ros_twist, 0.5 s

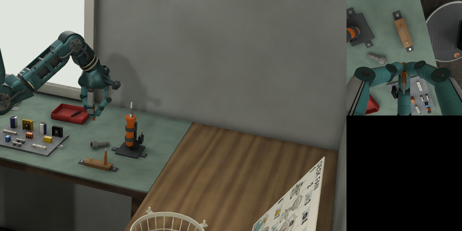R 397 -140 188, 1 0 -100, -81 58 -1, 4, tips 0 -10 152, 8 5 152, -10 6 152. Camera -892 -1161 976, 78 45 -43, 53 -85 8

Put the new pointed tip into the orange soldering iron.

twist: {linear: {x: 0.188, y: -0.064, z: 0.101}, angular: {x: -0.01, y: 0.00, z: 0.07}}
gripper: {position: 0.000}
thumb: {thumb_x: 0.000, thumb_y: 0.000, thumb_z: 0.000}
index: {index_x: 0.000, index_y: 0.000, index_z: 0.000}
middle: {middle_x: 0.000, middle_y: 0.000, middle_z: 0.000}
